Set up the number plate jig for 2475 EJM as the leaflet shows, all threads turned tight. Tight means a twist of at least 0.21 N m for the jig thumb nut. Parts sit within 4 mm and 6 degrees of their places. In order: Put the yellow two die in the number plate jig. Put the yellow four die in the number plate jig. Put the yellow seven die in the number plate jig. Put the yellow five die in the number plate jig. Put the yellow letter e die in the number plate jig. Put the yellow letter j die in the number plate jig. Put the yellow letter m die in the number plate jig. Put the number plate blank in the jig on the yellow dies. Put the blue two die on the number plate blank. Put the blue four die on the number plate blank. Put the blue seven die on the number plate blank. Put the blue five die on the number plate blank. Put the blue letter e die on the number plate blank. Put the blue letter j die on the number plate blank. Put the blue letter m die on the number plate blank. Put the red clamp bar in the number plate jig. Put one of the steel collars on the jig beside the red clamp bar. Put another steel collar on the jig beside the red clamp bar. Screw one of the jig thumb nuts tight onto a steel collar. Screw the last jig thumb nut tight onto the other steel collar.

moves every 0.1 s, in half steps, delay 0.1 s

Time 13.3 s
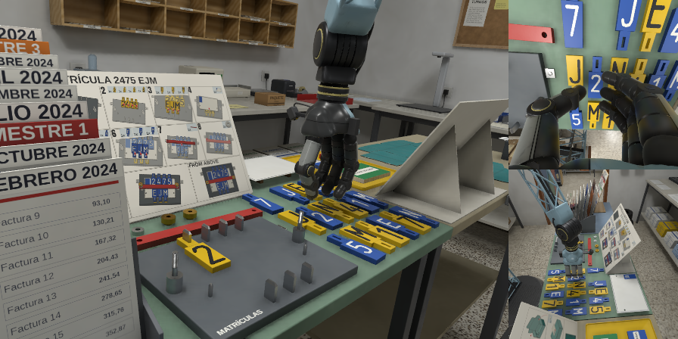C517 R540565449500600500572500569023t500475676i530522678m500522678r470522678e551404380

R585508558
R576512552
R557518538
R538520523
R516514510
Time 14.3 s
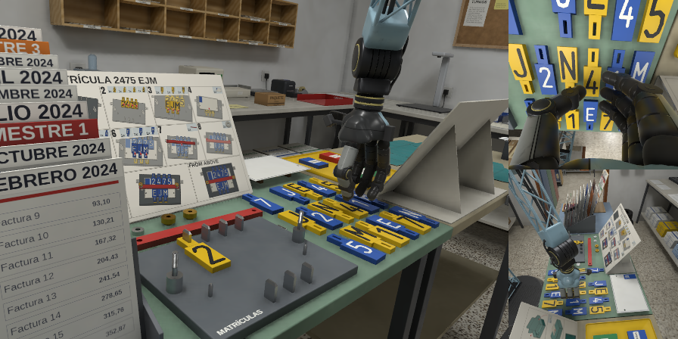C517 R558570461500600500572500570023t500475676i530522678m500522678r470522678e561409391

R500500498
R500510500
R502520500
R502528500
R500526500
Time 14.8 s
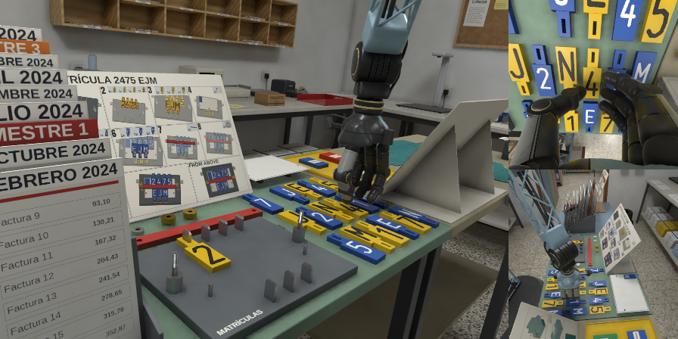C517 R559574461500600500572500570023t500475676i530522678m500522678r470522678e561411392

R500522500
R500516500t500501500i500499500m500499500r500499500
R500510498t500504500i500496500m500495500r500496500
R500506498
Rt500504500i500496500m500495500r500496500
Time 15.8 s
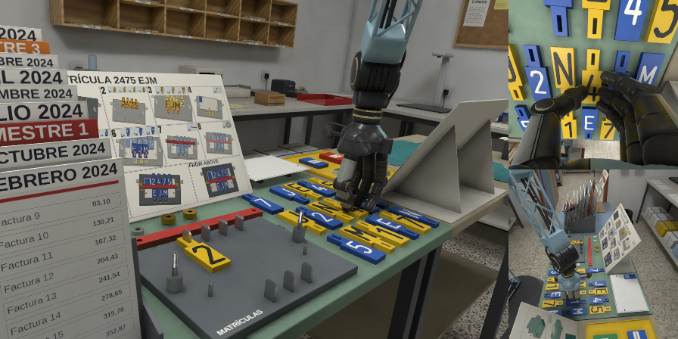C517 R559576461500600500571500570013t500481676i530520678m500517679r470516678e561413394

Rt500503500m500492499r500501500
R500506498t500507497i500497499m500495498r500496498
R500504498t500518491i500491497m500489495r500489496
Rt500529485i500485495m500483493r500483494
Rt500533482i500486494m500480491r500481492
hold
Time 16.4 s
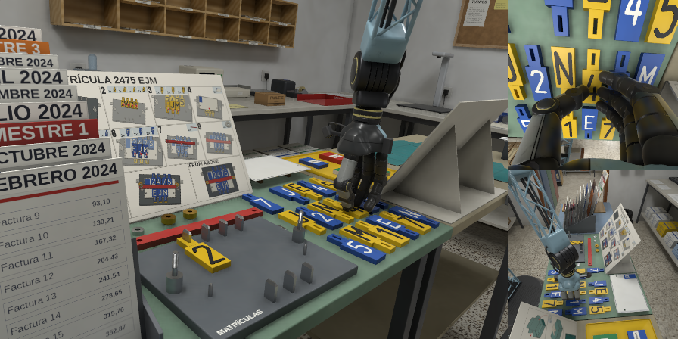C517 R558576461500600500571500570012t500481676i530517677m500516679r470516678e561413394

Rr500481492
R500500500
R498486498
R489468493
R466458478e480470463
R439458463t500530484i500499501e464470451
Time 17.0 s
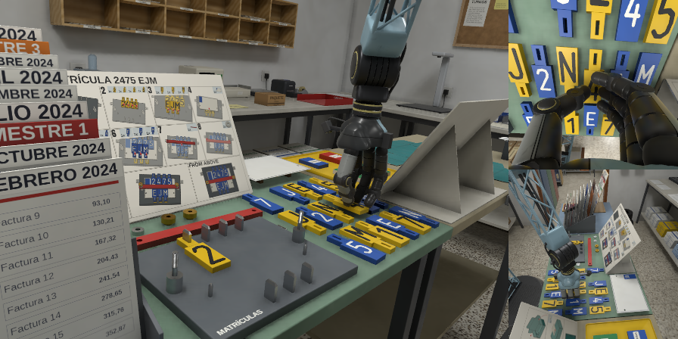C517 R554570458500600500571500570012t500484675i530504671m500519680r470519680e559409390

R417468448e453474444
R411478439e450480441
R409486432500502500500
R409488430
R412488427
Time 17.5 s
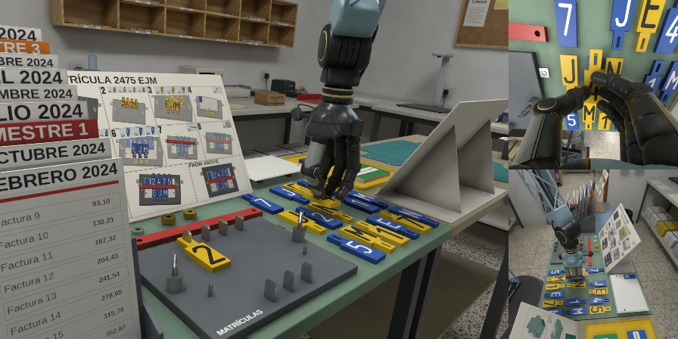C517 R533565443500600500572500569012t500484675i530504673m500519680r470519680e547404375

R416490426
R419490422
R420490418
R423490417
R427492414
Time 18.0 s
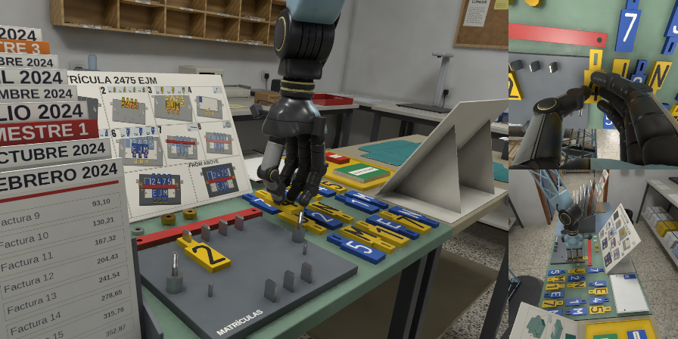C517 R511563421500600500572500569012t500484675i530504673m500519680r470519680e537400359

R430492412
R433492409
R438496412
R447500418
R460510440
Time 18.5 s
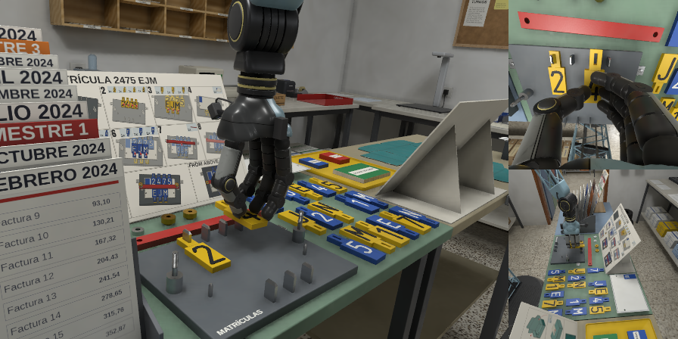C517 R496562400500600500572500569012t500484675i530504673m500519680r470519680e530398343

R476516460
R490514481
hold
hold
hold
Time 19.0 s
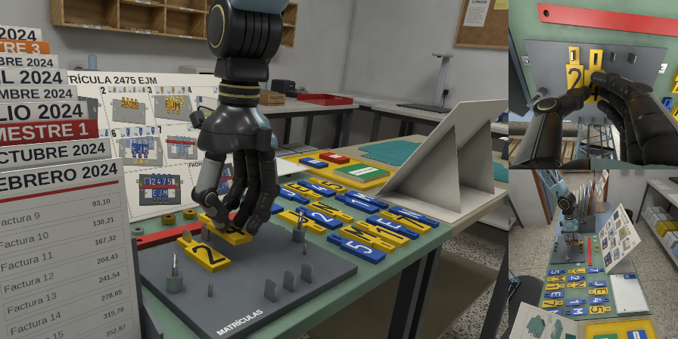C517 R493564395500600500572500570012t500484675i530504673m500519680r470519680e528399340

R498500500500496498500
R496500499501492496500
R496502499
R498506500
R500508500
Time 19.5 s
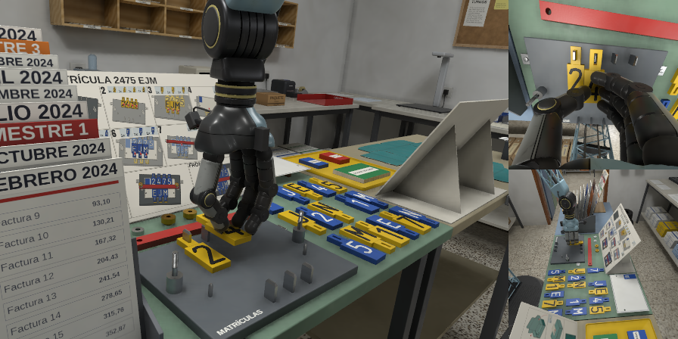C517 R492565395502600500569499572012t500484675i530504673m500519680r470519680e527400340

R500512500
R500518500
R502524500
R500526500502500500500
R500524500t500528484
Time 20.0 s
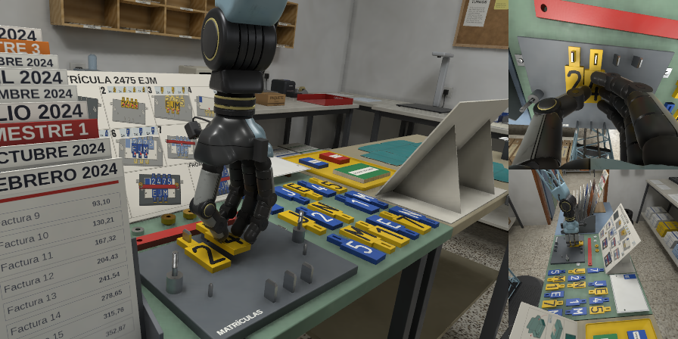C517 R492570395502600501569498572012t500484675i530504673m500520680r470519680e524403341

R500516500t500521489i500504501m500483493r500483493
R502508500t500505497i500511504m500493497r500493497
Rt500494500i500515505m500500498r500500498
R500500500t500492501i500513504m500501498r500501498
Rt500493501r500503499
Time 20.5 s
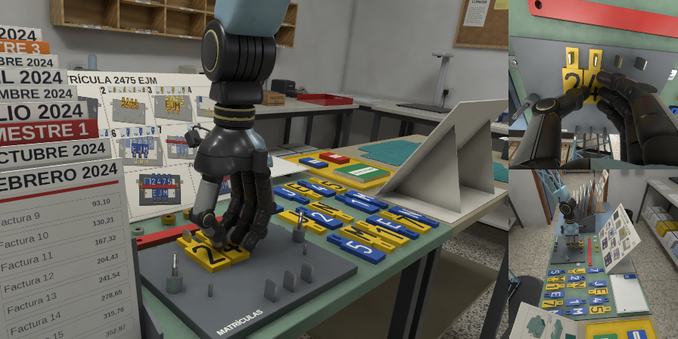C517 R492572395501600501569498572016t500479675i530519678m500519678r470519678e524405342

Rt500496501i500503501r500502500
hold
hold
R502482500t500497500i500502500m500502500r500502500
R504462501t500496500
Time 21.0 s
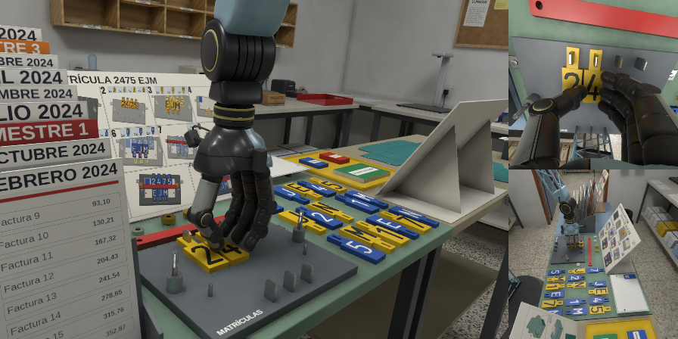C517 R492571395501600501569498572020t500477676i530521678m500521678r470521678e524404342

R518440510t500497500
R538432521t500499500
R565442537
R585462548t500501500
R597482553498500500500
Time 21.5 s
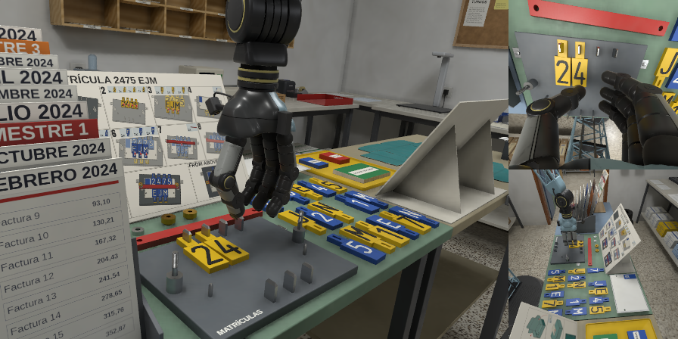C517 R507556403501600501569498572024t500475676i530522678m500522678r470522678e535393342

R599496553498502500500
R601504554
R600506556
R602506556
R600506556500502500500
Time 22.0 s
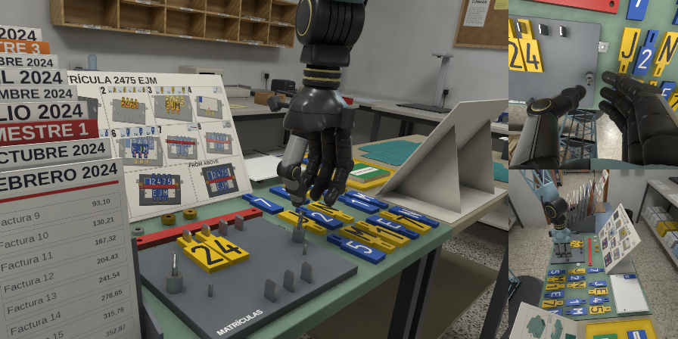C517 R530557415501600501570499571023t500475676i530522678m500522678r470522678e547390356

R599508553
R599508553
R601508554
R601508554500502500500
R601508554
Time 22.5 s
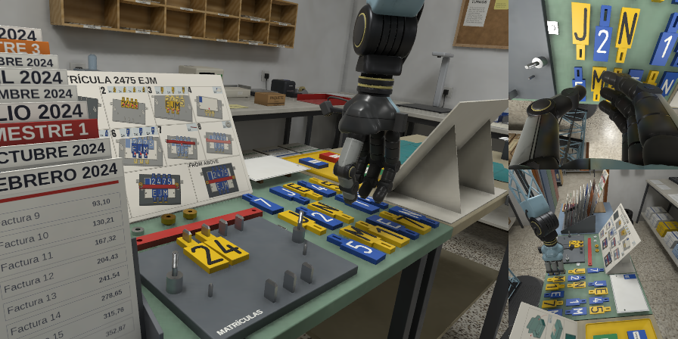C517 R555559429501600500571499570023t500475676i530522678m500522678r470522678e561391371

R598508555
R598510555500500502500
R599514553500502502500
R593522550
R579528542
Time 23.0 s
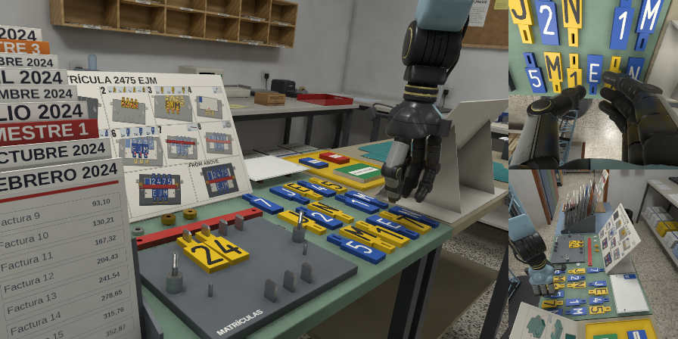C517 R583564444500600500572501570023t500475676i530522678m500522678r470522678e576394384

R551534528
R529536515
R511524505
hold
hold
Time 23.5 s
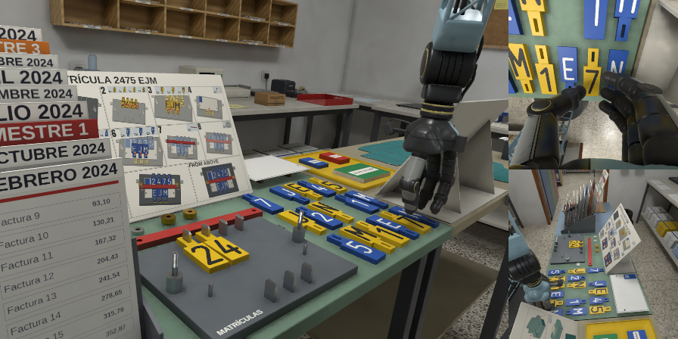C517 R588569447500600500572500570023t500475676i530522678m500522678r470522678e580399392

R498498500
hold
hold
R500510500
R500520500
R500528500
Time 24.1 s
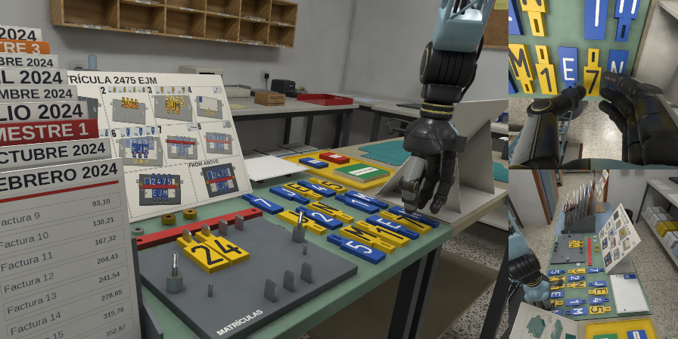C517 R588571447500600500572500570023t500475676i530522678m500522678r470522678e580401393

R500526500
R500520498
R500514500t500502500i500498500m500499500r500499500
R500510500t500505500i500495500m500495500r500496500
R500508500i500495500
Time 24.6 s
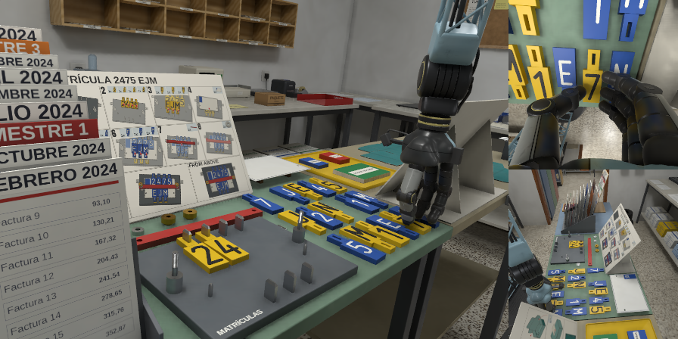C517 R588576447500600500572500570021t500477676i530521678m500521678r470521678e580404396

Rt500505500i500495500m500495500r500496500
Rt500505500i500495500m500495500r500495500
Rt500505500i500494500m500495500
Rt500505500i500499500m500500499r500499500
Rt500505498i500496499m500496499r500497499
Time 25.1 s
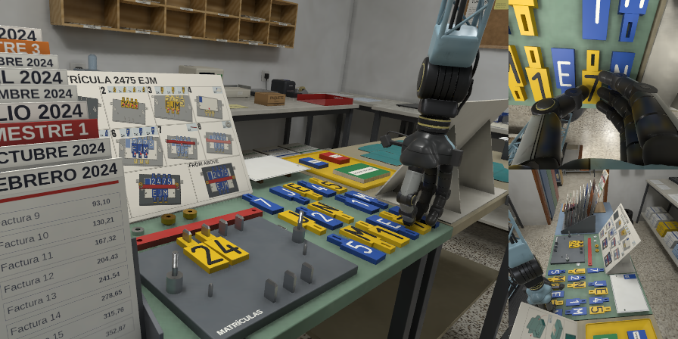C517 R588576448500600500572500570012t500481677i530517679m500517678r470517678e581404396

Rt500517492i500490495m500490496r500491496
R500500498t500527486i500484493m500484494r500485494
R498484498t500532483i500481492m500482493r500482493
R497462497
R479436491
R459424480
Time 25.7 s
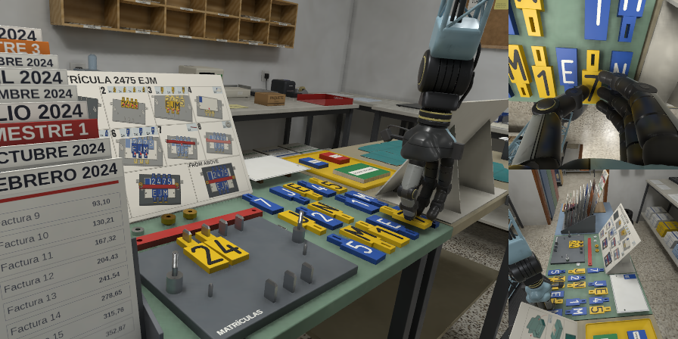C517 R585567446499600500572500570012t500481676i530516679m500517679r470517678e580399391

R432432466m500482492
R414448454e440464429
R401466449e435476434
R395478447e438484441
R395486447e443490446
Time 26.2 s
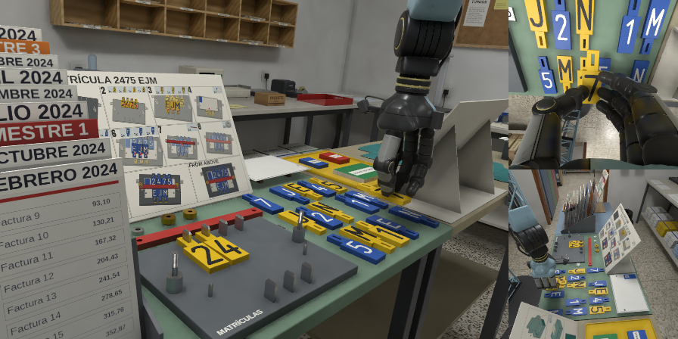C517 R565557435500600501572500570012t500481676i530516679m500517679r470517678e566390374

R395490447e444492448
R396492445
R394490445
R396490445
R396490445
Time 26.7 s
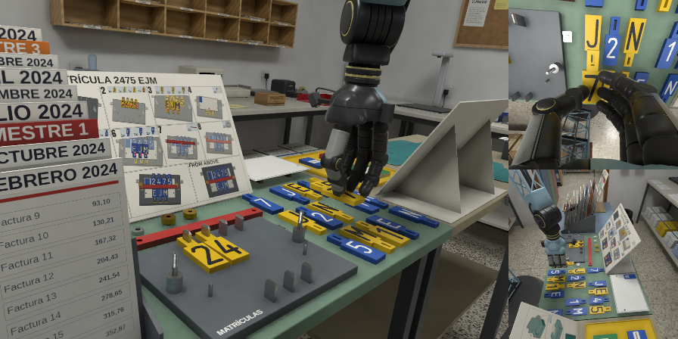C517 R538554422500600500572500570012t500481676i530516679m500517679r470517678e552389360

R395490447
R395492447
R395498447
R397506446
R404522452500500500500
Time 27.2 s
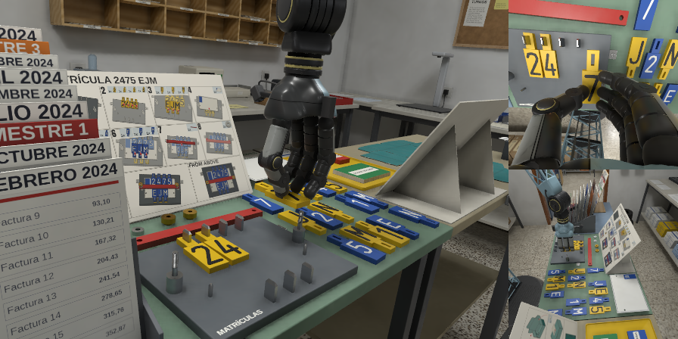C517 R511553408500600500572500570012t500481676i530516679m500517679r470517678e540391346

R421538459
R450548474
R478546489
R498528500
R502510500
